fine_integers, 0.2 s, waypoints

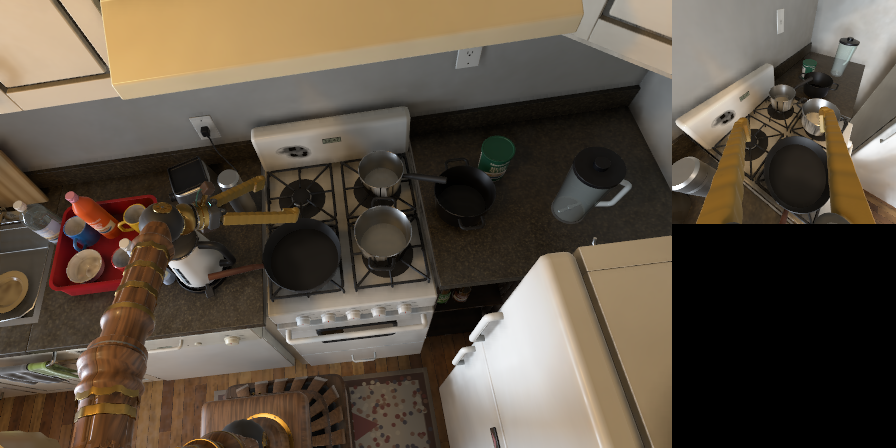R 609 -194 321, 42 -72 -55, -80 -58 14, 140. Camera -27 -409 1356, 46 5 -89, -9 -99 -11
60871,-19440,32084,21573,-9979,10464,14000

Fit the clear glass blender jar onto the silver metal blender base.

61667,-21956,31263,21712,-11935,10239,14000
